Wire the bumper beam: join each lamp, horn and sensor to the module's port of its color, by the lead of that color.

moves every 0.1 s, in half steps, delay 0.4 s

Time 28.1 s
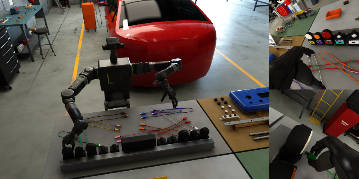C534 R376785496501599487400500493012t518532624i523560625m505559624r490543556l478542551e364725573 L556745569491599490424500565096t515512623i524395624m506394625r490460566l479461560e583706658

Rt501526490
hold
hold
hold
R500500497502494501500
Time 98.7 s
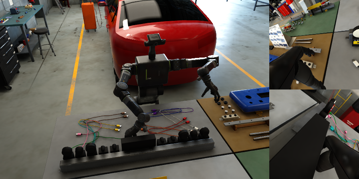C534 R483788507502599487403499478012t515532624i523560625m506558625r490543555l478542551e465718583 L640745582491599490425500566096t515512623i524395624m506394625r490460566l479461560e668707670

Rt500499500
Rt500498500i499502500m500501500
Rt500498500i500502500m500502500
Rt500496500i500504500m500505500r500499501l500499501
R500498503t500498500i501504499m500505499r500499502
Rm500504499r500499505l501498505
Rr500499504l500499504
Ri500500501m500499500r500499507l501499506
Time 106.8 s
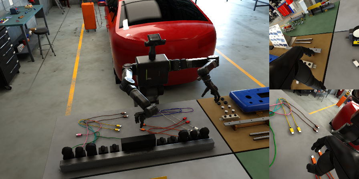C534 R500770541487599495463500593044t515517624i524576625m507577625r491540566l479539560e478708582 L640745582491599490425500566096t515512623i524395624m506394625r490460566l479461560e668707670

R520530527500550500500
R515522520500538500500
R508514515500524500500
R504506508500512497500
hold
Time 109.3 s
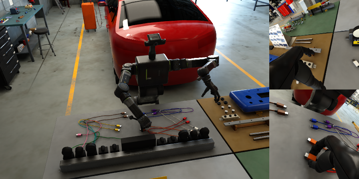C534 R506795552487599505533499594016t515529625i524559626m507562625r491540566l479539560e466721583 L640745582491599490425500566096t515512623i524395624m506394625r490460566l479461560e668706670

R496502499t500510498i499497499m499500499r500500498l500500498
Rt500514497i499495499m499498499r500500497
Ri499495498m500496499l501500497
Rt501511497i499494498r499500497
Rt501513496i499492497m500493497r499500497l501500497
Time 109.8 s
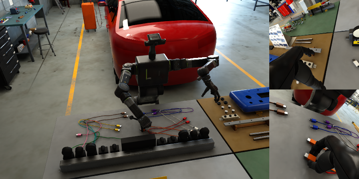C534 R506795553488599505533499594016t516527624i524559625m507558625r491540566l479539560e467721583 L640745582491599490425500566096t515512623i524395624m506394625r490460566l479461560e668706670

R497496500t502521493i498489496m499490496
R497486500t502525491i498487495m499488495r500500497l500500498
R496462502499498502500t502522492i498488496m499490496l500500498
R496440502499494502500t502518494i499491497m500492497r500501497l500500498
R493426499497482500500r500501497l500501498
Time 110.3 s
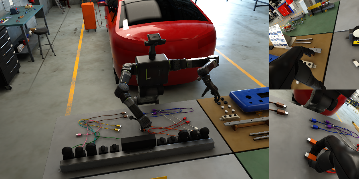C534 R506795552487599505533499594013t515531624i524559625m506559624r490540562l479539555e467721583 L640745582491599490425500566096t515512623i524395624m506394625r490460566l479461560e668706670

R488422498497468500500
R485422496497454500500r500501498l500501499
R484424494497446500500
R481428495496444502500
R477432494496442502500m499491496r500501499l500501499
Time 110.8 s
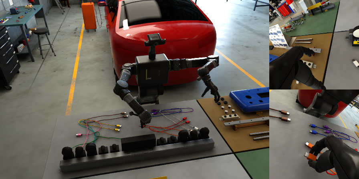C534 R505783552486599502525501597013t515531624i524558625m506559625r490541558l479540552e465715583 L640745582491599490425500566096t515512623i524395624m506394625r490460566l479461560e668706670

R468446489496442502500
R457462483499442502500r499502499e494462511
R445480475500444503500e488474508
R438492472500444503500
R433496468500442503500
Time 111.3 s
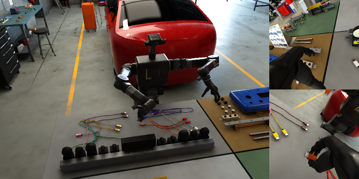C534 R501765549487599492476505597013t515531624i524558625m506559625r490542556l478541551e466703584 L640745582491599490425500566096t515512623i524395624m506394625r490460566l479461560e668706670

R432498469499442504500
R435500469497444503500t501519493i498490496
R437502469499444502500t502522493i498488496m500489495
R446512465500442503500t502520493i498489496m500490495
R457524464503442503500t502522493
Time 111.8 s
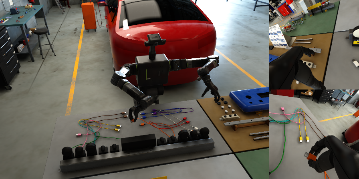C534 R486761542491599486430504572013t515531624i524558625m506559625r489543556l478542551e461696586 L640745582491599490425500566096t515512623i524395624m506394625r490460566l479461560e668707670

R471538460503444503500t502525491i497488495m498489494
R480548458503444503500t502526490i497487495m498488494
R487554456503446503500
R490556455504452501500
R494560454503464500500e500544490
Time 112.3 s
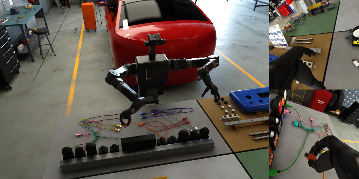C534 R473765532497599483404502528013t515530624i524558625m507558625r489543556l478542551e451695590 L640745582491599490425500566096t515512623i524395624m506394625r490460566l479461560e668707670

R497560453503478500500e516552484 Le500500500
R500554456
R502540463
R505524475498502499500
R503510487t502522492i498488495m500490495
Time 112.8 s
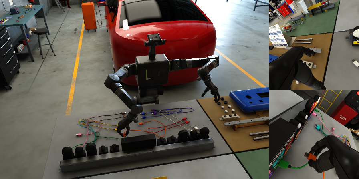C534 R470780520502599487401500487012t515531624i524558625m505558624r489543556l478542551e449703588 L640745582491599490425500566096t515512623i524395624m506394625r490460566l479461560e668707670

R499500494t501518494i498490496m500492496
hold
R499498502
hold
hold
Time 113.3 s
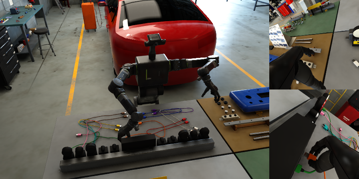C534 R471788513502599488401500486013t515531624i524558625m506558624r489543556l478542551e455711585 L640745582491599490425500566096t515512623i524395624m506394625r490460566l479461560e668707670

hold
R498498496
R499498489501498498500
R500500482
R499500479500498500500
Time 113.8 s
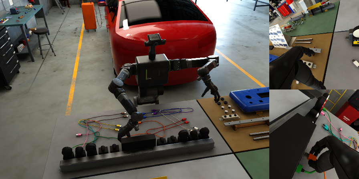C534 R471788513502599487401501486013t515530624i523558625m506558624r489543556l478542551e456712585 L640745582491599490425500566096t515512623i524395624m506394625r490460566l479461560e668707670

R501498480500498500500
R501496483
R500498487
R501498493
R501498496t502521493i498489496m500491496
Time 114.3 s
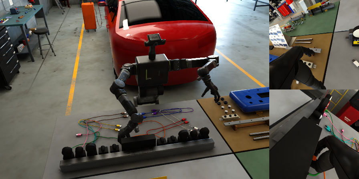C534 R471788508503599488401501484013t515530624i523558625m506558624r489543556l478542551e459713584 L640745582491599490425500566096t515512623i524395624m506394625r490460566l479461560e668707670

Rt502523492i498488495m500489495
Rt503526491i498487495
hold
hold
R501498496496500499500t503525491m499488494
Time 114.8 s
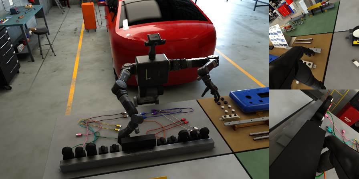C534 R472788506503599489401501484013t514531624i523558625m506558624r489543556l478542551e462715583 L640745582491599490425500566096t515512623i524395624m506394625r490460566l479461560e668707670

R502500494494500498500
R502498494
R503498497500498500500
R501498498503498500500
R500498500
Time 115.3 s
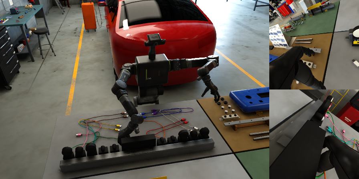C534 R472788506503599487401501485012t514531624i523558625m506558624r489543556l478542551e462715583 L640745582491599490425500566096t515512623i524395624m506394625r490460566l479461560e668707670

hold
R502498501500500500500
hold
hold
Rt502519494i499489496m500491496
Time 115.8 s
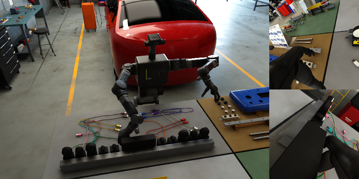C534 R472788506503599488401501484012t514531624i523558625m506558624r489543556l478542551e462715583 L640745582491599490425500566096t515512623i524395624m506394625r490460566l479461560e668707670

Rt501507499i500496499m500497499
Rt500499500i500501500m500501500
Rt500499500i499502500
Rt500499500i499502500m500502500
Rt500498500i500502500m500502500
Rt500496500i500503500m500504500
R497498503t500497500i500503500
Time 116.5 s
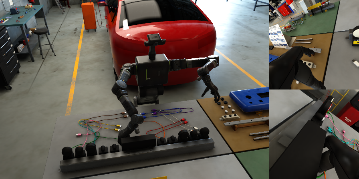C534 R472788506503599488401501484015t515529625i524559625m506559625r489543556l478542551e462715583 L640745582491599490425500566096t515512623i524395624m506394625r490460566l479461560e668707670

Rt500499500
Rt500501500i500503500m500502500r500498504l500499504
R497498503r500499503l500499503
R497498510t500501500i501501500r500498507l501498506
R496498520t500501500r500499504l501500503
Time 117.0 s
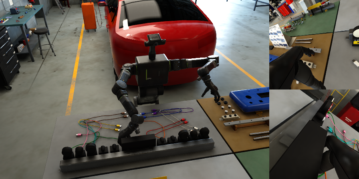C534 R472788506503599488401501484023t515526625i523563625m506563625r489543556l478542551e462715583 L640745582491599490425500566096t515512623i524395624m506394625r490460566l479461560e668707670

R494500532499500502500m500501501r500500504l500500503
R495500537r500500502l500500502
R493500536499500502500r500500502
R495498527
R497500516r500500502l501500501
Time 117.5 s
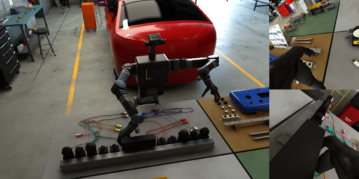C534 R472788507503599488401501484024t515527625i524566626m506565625r490541562l478540556e460714584 L640745582491599490425500566096t515512623i524395624m506394625r490460566l479461560e668707670

hold
Rr500499501
Rl500499501
hold
Rt500506500i500494500m500494500
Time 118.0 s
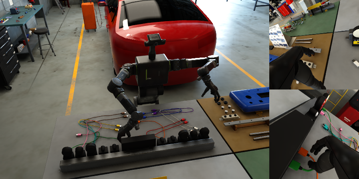C534 R471788515502599487401500484024t515527625i524566626m506566626r490541565l478540558e454711586 L640745582491599490425500566096t515512623i524395624m506394625r490460566l479461560e668707670

R500498500
R501498498t500506500i500494500m500494500
Rt500505500i500494500m500494500
R500498500t500505500i500494500m500494500
Rt500505500i500494500m500494500
R500498500t500506499i500494499m500494499
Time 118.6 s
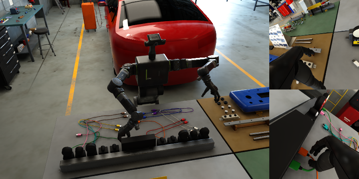C534 R471788514502599487401500484014t515532625i524561626m506561626r490540566l478539560e454711585 L640745582491599490425500566096t515512623i524395624m506394625r490460566l479461560e668707670

R500498497t500506499i500499499m500494499
R499498492t500507499m500494499
R500498484t501503499i499498499m500496499
R501496480497500500500t502517494i497490497m499492496r500500499l501501499
R504492477t504531486i496483494m498486491r500500497l501501497
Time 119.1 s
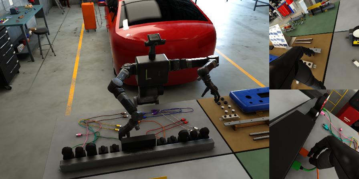C534 R472788514502599487401500484002t515537625i525554626m507553626r490540566l478539560e455711585 L640745582491599490425500566096t515512623i524395624m506394625r490460566l479461560e668707670

R506492474t507542477i495478490m497482487
R506494477m498482488r500500497l501500497
Rr500500497l501500498
Rt507540478l501500498
R505498491r500500497l500500498
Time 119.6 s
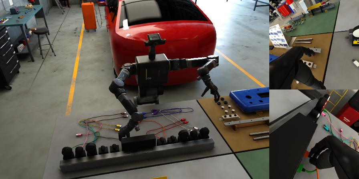C534 R471788512501599487401499485000t513537625i524552626m506551626r490540564l479540558e457713585 L639745582491599490425500566096t515512623i524395624m506394625r490460566l479461560e668707670

R503500500l500500498
R500500503r500501497l500500498
Rl500501498
Rr500501498
Rr500501498l500501499
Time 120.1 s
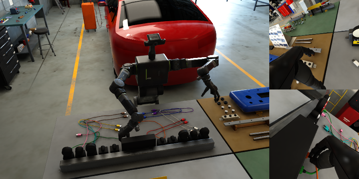C534 R471788511501599487401499485000t513538625i522552626m506551625r490540560l479540554e458713584 L639745582491599490425500566096t515512623i524395624m506394625r490460566l479461560e668707670

Rl500501499
Rt507539479r500501499
Rt505526487i499490495m499492493r500500501l500500501
Rt503500498i501509500m500511499r500499504l501497503
Rt502481500i501521500m501524500r500499508l501497506
Rt502476501i501521500m502525501l501499506
R498498499t501478501i501521499r500500504
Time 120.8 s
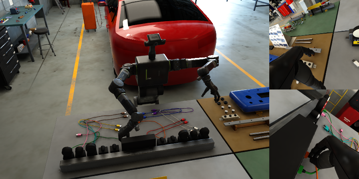C534 R471788512501599486401499484000t513538625i522552625m506551625r490542557l478541551e456712585 L640745582491599490425500566096t515512623i524395624m506394625r490460566l479461560e668707670

Rt500491500i500509500m500506500r500500502l500501503
Ri499502500r500500502
Rt500501500m500499500l500500501
Rm500499500
hold
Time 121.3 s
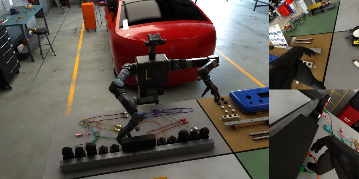C534 R472788511502599486401500484042t515519625i524574625m507576625r490541564l479539558e457712585 L640745582491599490425500566096t515512623i524395624m506394625r490460566l479461560e668707670

hold
R499498502
hold
R497492503
R498478509
R496460517
R496438533500504500500
R499424548500510500500
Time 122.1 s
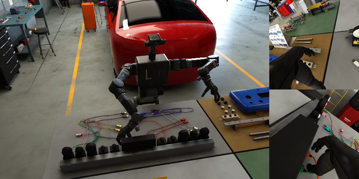C534 R472788511502599486401500484044t515517624i524577625m506576625r490540566l479539560e457712585 L640745582491599490425500566096t515512623i524395624m506394625r490460566l479461560e668707670

R509432565500522500500
R520454573501536498500
R533476576501548498500e517480498
R538490576502556501500e528494492
R541496578502560501500e525502492
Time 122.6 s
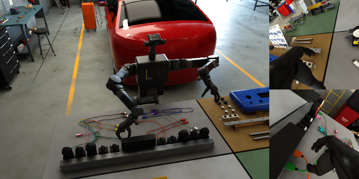C534 R471776517501599486401499487044t515517624i524577625m506576625r490540566l479539560e451704587 L640745582491599490425500566096t515512623i524395624m506394625r490460566l479461560e668707670

R540498580503560500500e521502494
R540500580501560498500e525490495
R540500580500560500500e520488498
R541500578500560500500e513498497
R541504578503560500500e504506498
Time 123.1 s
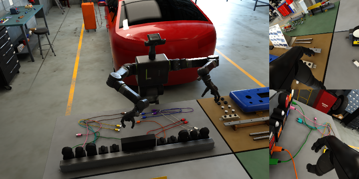C534 R479770536495599486404500529044t515517624i523577625m506576625r490540566l479539560e453700588 L640745582491599490425500566096t515512623i524395624m506394625r490460566l479461560e668706670

R540514577501560498500
R539524579501560498500
R536536576501558498500
R535542571501554498500
R528536554501542498500
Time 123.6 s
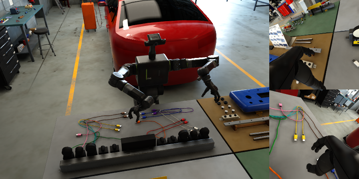C534 R490770556489599490432500573044t515517624i523577625m506576625r490540566l479539560e457699587 L640745582491599490425500566096t515512623i524395624m506394625r490460566l479461560e668706670

R518524535501528498500
R507512519501514498500
hold
hold
hold
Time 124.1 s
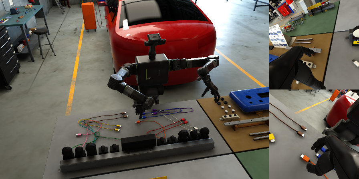C534 R499778574486599496472500596044t515517624i523577625m506576625r490540566l479539560e454704586 L640745582491599490425500566096t515512623i524395624m506394625r490460566l479461560e668706670

R490522500t500505500i500495500m500495500
R483544499500498500500
R483558499500496500500i500495500m500495500
R486558499t500504500i500495500m500495500
R492546501t500504500i500495500m500495500e505518497
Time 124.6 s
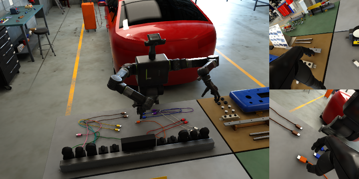C534 R501780576486599497478500598044t515518624i523576625m506576625r490540566l479539560e454705586 L640745582491599490425500566096t515512623i524395624m506394625r490460566l479461560e668706670

R496530502i500495500m500495500
R499514502t500504500i500495500m500495500
Rt500504500i500495500m500495500
Rt499504500i500495500m500495500
Rt499505500i500495500m500495500
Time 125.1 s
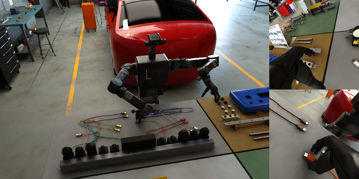C534 R498794576486599497477499597029t515524624i523568625m506568625r490540566l479539560e454711585 L640745582491599490425500566096t515512623i524395624m506394625r490460566l479461560e668706670

R497500500t500505500i500495500m500495500
R497504500t500502500i500495500m500495500
R499508502t500503499i500499499m500498499
R497510500t501508497i499497498m500497498r500500498l500500498
R497508500t501513496i499496498m499497498r500500497
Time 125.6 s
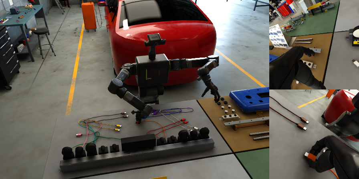C534 R498795576486599497477499597016t515530625i524561626m506561626r490540566l479539560e455712585 L640745582491599490425500566096t515512623i524395624m506394625r490460566l479461560e668707670

R497504500l501500497
R497502500m499496499r500500497
Rr500500497l501501497
Rm500496499
Rr500500497l500500498
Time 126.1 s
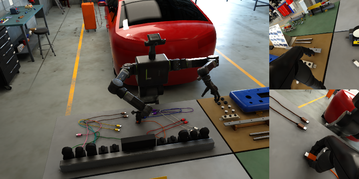C534 R498796576486599497476499597014t515530624i523559625m506559624r490540564l478539558e455713585 L640745582491599490425500566096t515512623i524395624m506394625r490460566l479461560e668707670

Rl500500498
R497498500t502518494i499492497m500493497r500501497l500500498
R497492500t503526491i498488496m499489496l500501498
R497472500500498500500t503526490l500501498
R496446499498494499500m499488495r499501498
R489420494497486500500i498487495l500501499
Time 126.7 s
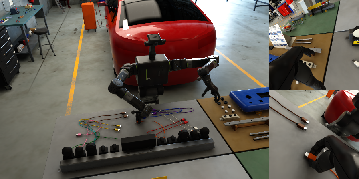C534 R498795576486599497477499597014t515531624i524560625m506559624r490540559l479540554e455713585 L640745582491599490425500566096t515512623i524395624m506394625r490460566l479461560e668707670

R480400486496472502500
R469390477494458501500
R460396470494448501500
R446414455494444501500e481444523
R432442438496442502500e482446524
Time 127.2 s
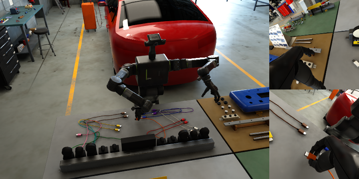C534 R496783575487599495469501595012t515532624i524560625m506560625r490542556l478541551e453707586 L640745582491599490425500566096t515512623i524395624m506394625r490460566l479461560e668707670

R418470427497442503500e477466522
R410490418499442504500e468486520
R405500414499440504500e461500519
R405500414499440504500e455508520
R409508412499442504500e455520517
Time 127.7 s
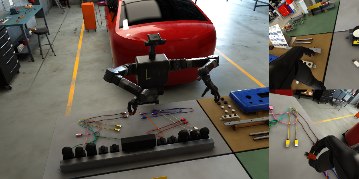C534 R483761562492599485429505570012t515532624i524560625m506560625r490542556l478542551e447692592 L640745582491599490425500566096t515512623i524395624m506394625r490460566l479461560e668707670

R419520410500442503500e464524512
R434542407503444503500e479536501
R453562404503446503500e493554486
R469576409503456503500e506568477
R483580421503468503500
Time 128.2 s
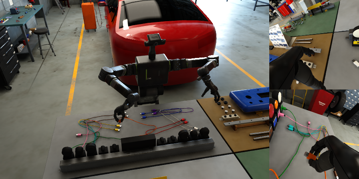C534 R460762540498598483403502524012t515532624i524560625m506560625r490542556l478542551e437692597 L640745582491599490425500566096t515512623i524395624m506394625r490460566l479461560e668707670

R494574435502480501500
R502558447
R504540464498498499500
R505522478
R500508490498500499500
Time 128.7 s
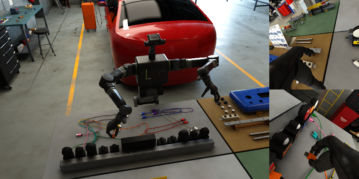C534 R451779517502599487401500486012t515532624i524560625m506560625r490542556l478542551e437705593 L639745582491599490425500566096t515512623i524395624m506394625r490460566l479461560e668707670

R500502497
hold
hold
hold
R499498494t502524491i497486495r500501499
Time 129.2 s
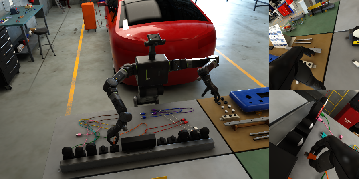C534 R452786510503599487401501483012t515532624i524560625m506560625r490542556l478542551e445712589 L640745582491599490425500566096t515512623i524395624m506394625r490460566l479461560e668707670

R502498488500498500500
R503498481
R504498480501498498500
R504498480
R503498484
R502498488
R501498493
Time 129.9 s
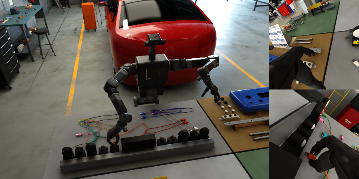C534 R452786507503599487402501483012t515532624i523560625m506559625r490543556l478542551e447713588 L640745582491599490425500566096t515512623i524395624m506394625r490460566l479461560e668707670

hold
R501500496
hold
hold
R502500494496498499500
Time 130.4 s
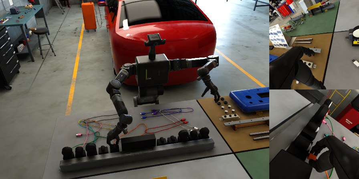C534 R453786504503599488402501483012t514532624i523559625m506559625r490543556l478542551e451715586 L639745582491599490425500566096t515512623i524395624m506394625r490460566l479461560e668707670

R504500493493498499500
R504500493496500499500
R505498494501500498500
R503500497503500500500
R502500501
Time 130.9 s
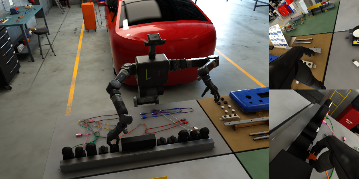C534 R453786503503599487402501482012t514532624i523559625m506559625r490543556l478542551e451715586 L639745582491599490425500566096t515512623i524395624m506394625r490460566l479461560e668707670

hold
hold
hold
Rt501513496i499493497m500494497
Rt499500500i500499500m500499500
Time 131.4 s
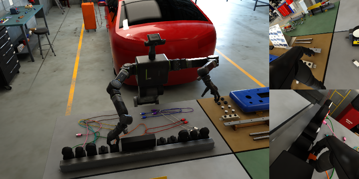C534 R453786503503599487402501483012t514532624i523559625m506559625r490543556l478542551e452715586 L640745582491599490425500566096t515512623i524395624m506394625r490460566l479461560e668707670

Rt500499500i500501500m500501500
Rt500499500i500502500m500502500
Rt500499500i500502500m500502500
Rt500498500i500502500m500503500
Rt500496500i500503500m500503500
Rt500498500
